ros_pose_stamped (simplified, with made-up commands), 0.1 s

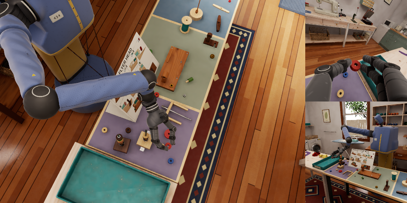R 991 -189 234, 80 -35 -48, -25 -93 27, 26, tips 0 -24 179, 15 27 178, -15 22 181. Base. Camera 1058 -457 1430, -20 30 -93, 78 62 3
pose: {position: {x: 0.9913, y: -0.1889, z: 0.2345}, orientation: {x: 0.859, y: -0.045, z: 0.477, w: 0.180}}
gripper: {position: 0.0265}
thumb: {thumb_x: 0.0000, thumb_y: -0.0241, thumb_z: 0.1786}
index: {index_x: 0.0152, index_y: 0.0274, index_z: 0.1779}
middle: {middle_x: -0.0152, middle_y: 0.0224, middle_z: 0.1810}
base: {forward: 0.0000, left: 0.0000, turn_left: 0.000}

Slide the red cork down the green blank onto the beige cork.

pose: {position: {x: 0.9498, y: -0.1963, z: 0.2633}, orientation: {x: 0.857, y: -0.061, z: 0.473, w: 0.194}}
gripper: {position: 0.0112}
thumb: {thumb_x: 0.0000, thumb_y: -0.0186, thumb_z: 0.1767}
index: {index_x: 0.0152, index_y: 0.0277, index_z: 0.1780}
middle: {middle_x: -0.0152, middle_y: 0.0128, middle_z: 0.1781}
